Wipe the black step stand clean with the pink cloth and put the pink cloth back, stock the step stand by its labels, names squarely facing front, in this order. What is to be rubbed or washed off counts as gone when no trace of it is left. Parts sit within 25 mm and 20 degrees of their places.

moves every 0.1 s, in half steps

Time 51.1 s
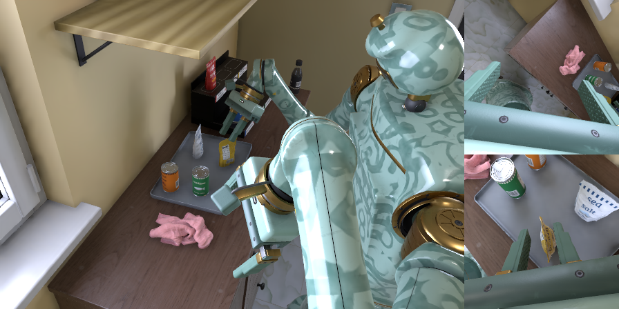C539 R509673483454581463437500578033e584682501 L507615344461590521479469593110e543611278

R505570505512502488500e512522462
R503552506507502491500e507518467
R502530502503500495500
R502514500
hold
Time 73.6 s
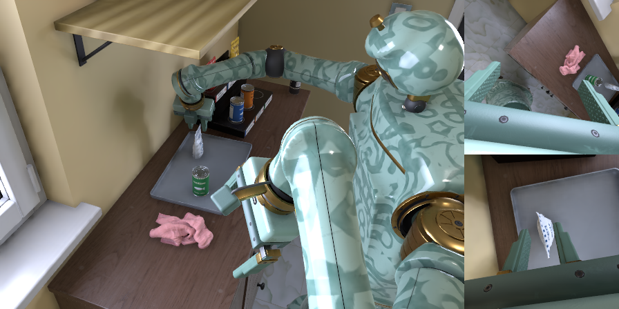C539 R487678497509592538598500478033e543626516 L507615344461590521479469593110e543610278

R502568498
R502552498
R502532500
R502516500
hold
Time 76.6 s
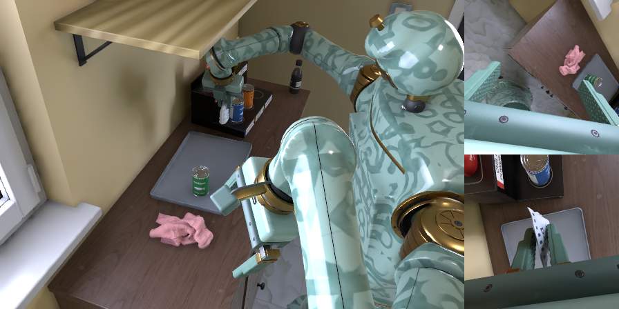C539 R510660509510592538596501472018e560613530 L507615345461590521479469593110e543610278

R595476560500508498500
R584476572500506498500
R568474584500506498500
R540474597500506498500
R510474604500506498500
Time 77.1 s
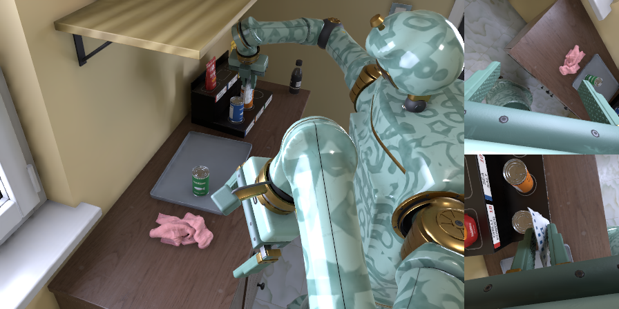C539 R526654528512592537594501467018e584611539 L507615345461590521479469593110e543610278

R484474606500508500500
R461474601502508500500
R447478598502506500500
R440482595502504500500
R439488591502504502500
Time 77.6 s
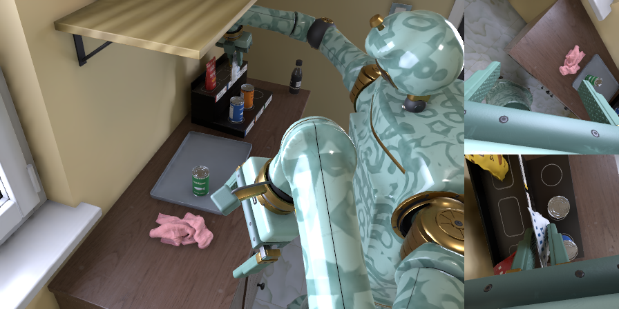C539 R516648555516592535592499461018e578611537 L507615344461590521479469593110e543610278

R439494589502506502500
R452506570
R470518543
R487518522
R497508509502500502500
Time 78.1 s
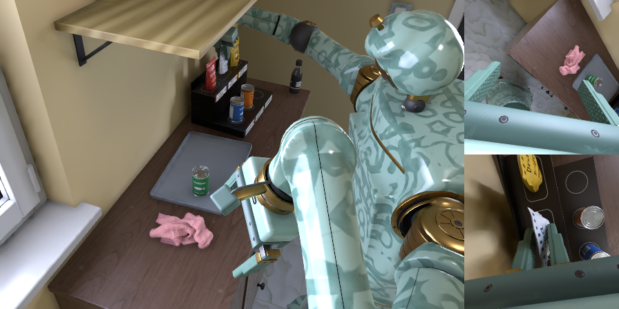C539 R505650570516592535591500459018e565613533 L507615345461590521479469593110e543610278

hold
hold
R500500500
R500504500
R500508500
R500510500
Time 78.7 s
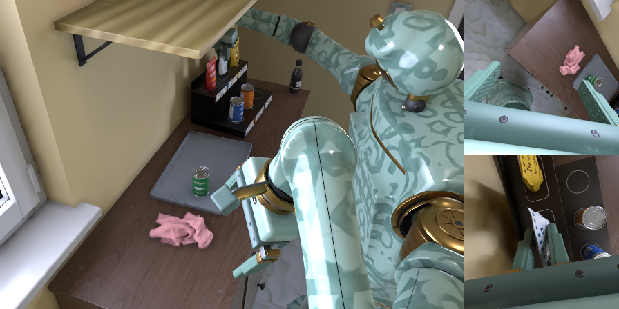C539 R505652570516592536591500458018e565613533 L507615345461590521479469593110e543610278

R500510500
R502510500
R502510500
R502510500
R502498500
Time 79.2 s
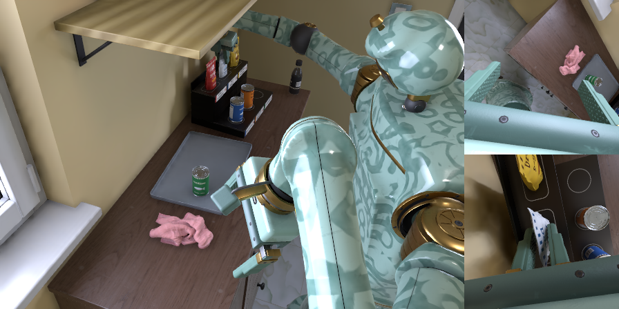C539 R505654570516592536591501459018e566614533 L507615344461590521479469593110e543610278

R500498500
R500500500500500500497
hold
hold
hold
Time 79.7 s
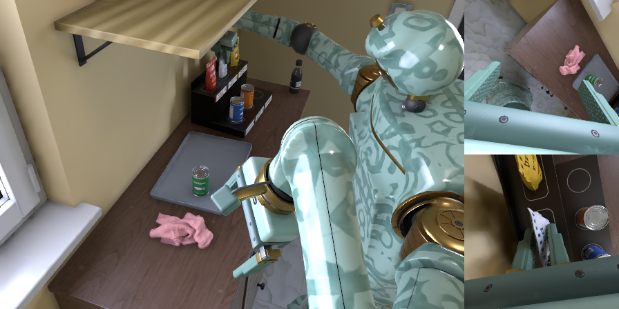C539 R505654570516592536591500459018e566614533 L507615344461590521479469593110e543610278

R500498500500500500540
R500498500500502500540
R500498500500502500540
R502500500500500500515
hold
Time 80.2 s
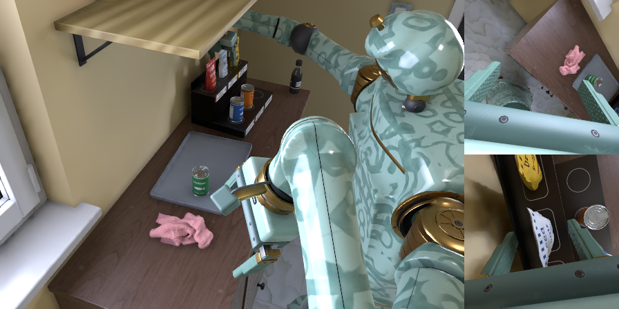C539 R505654570516592536591500458071e565614533 L507615345461590521479469593110e543610278

hold
R500498500
R497484492
R491464479502498500500
R477456455502496500500
R462462427502496498500
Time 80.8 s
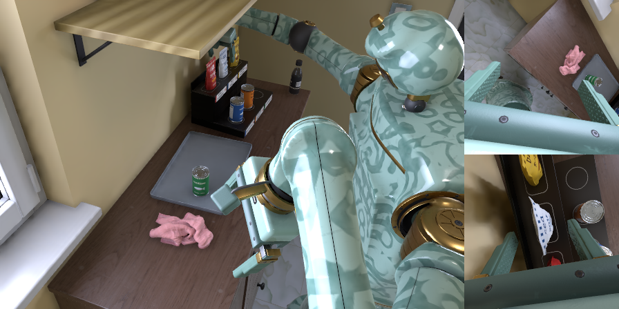C539 R502648565516592537591501459071e564612532 L507615345461590521479469593110e543610278

R451480411502496498500
R447498407502496500500
R449510407502496498500
R449518407502496498500
R451524407504496499500
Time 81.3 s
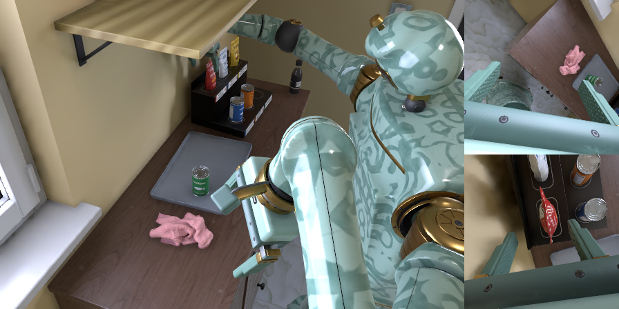C539 R488648540516591539593500463071e551609524 L507615345461590521479469593110e543610278

R456530404504494499500
R466530402502494500500
R474530399500496500500
R484530397502496498500
R492530396502496498500
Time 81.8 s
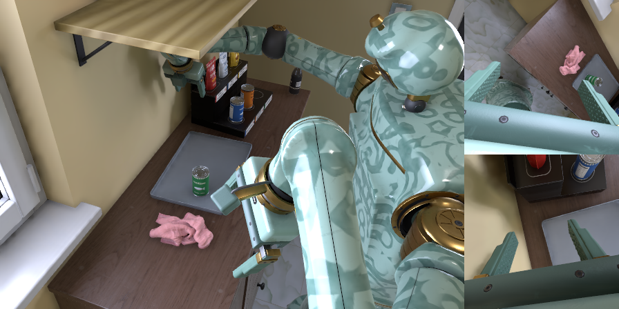C539 R480657513515589543594500467071e540610514 L507615345461590521479469593110e543610278

R499528395502494500500
R506528396502494500500
R514528397502496500500
R520530398502496500500
R524528399502496498500
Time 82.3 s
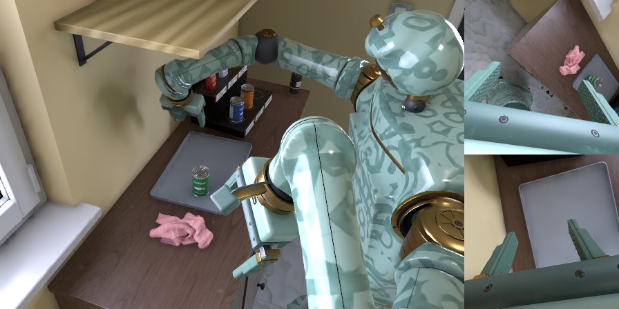C539 R482665485513588546596501472071e532610503 L507615344461590521479469593110e543610278

R528528398502496498500
R531528400502496500500
R533528402502496500500e476508449
R529522414500496498500
R522518436500496498500
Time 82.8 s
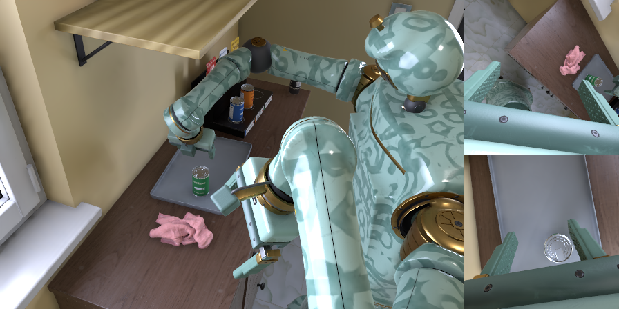C539 R490673459512587549597500476071e525610489 L507615344461590521479469593110e543610278

R514510461
hold
hold
hold
hold
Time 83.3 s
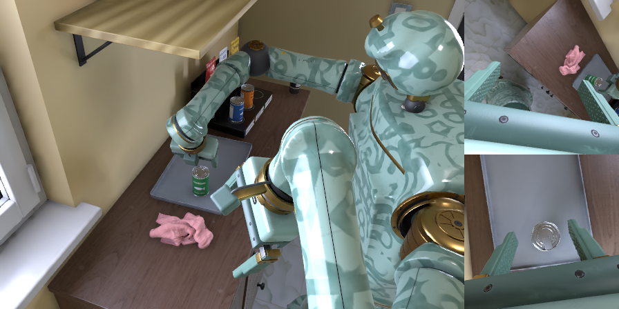C539 R492674454512586549597500476071e524610486 L507615345461590521479469593110e543610278

R502524500500500500497
R502548500
R500554502
R500546500
R502538500
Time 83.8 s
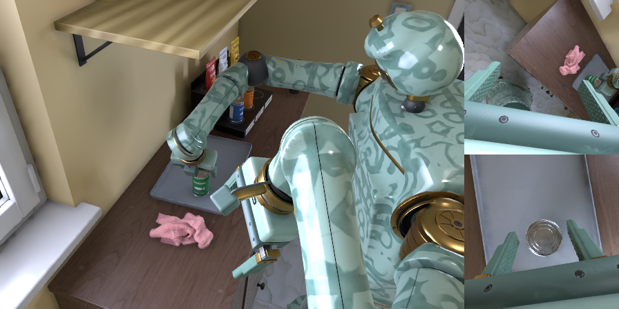C539 R492683454512586549597499476068e524618486 L507615344461590521479469593110e543610278

R502532500
R500528500
R500524500e504526499
R502514500
hold
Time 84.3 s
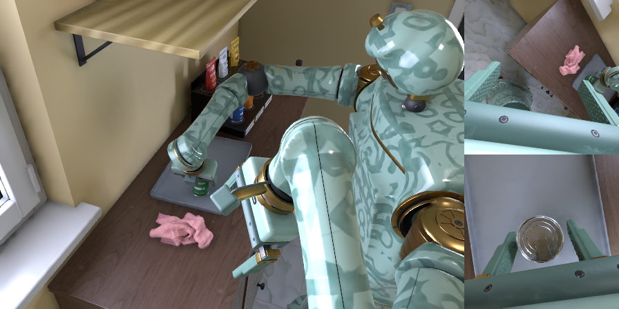C539 R492692454512587549597499477068e524624485 L507615344461590521479469593110e543610278

R500500500500500502500
hold
hold
R502498500500500500460
R502498500500500500460
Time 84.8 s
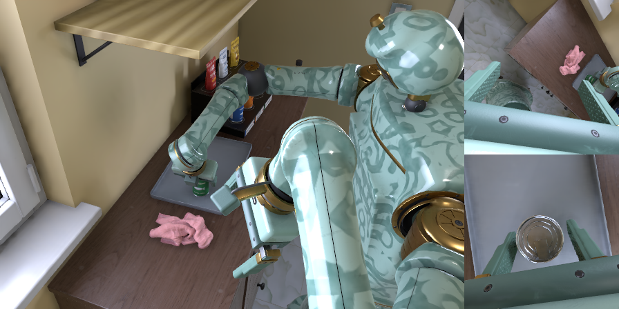C539 R492692454512587549597500477068e524624485 L507615344461590521479469593110e543610278

R500498500500500500460
R500498502500500500490
R500494502500498500490
R502474502500496500490
R503448506500492500500
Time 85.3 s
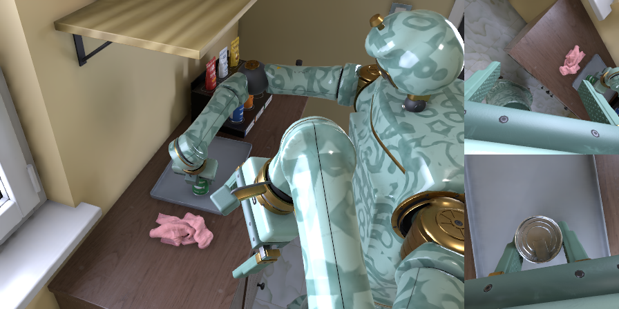C539 R492690454511587549598500478046e524623486 L507615345461590521479469593110e543610278

R504424524500484500500
R507414545500480500500
R513422567500478500500
R515436585500478500500
R517450594500478498500e552490587
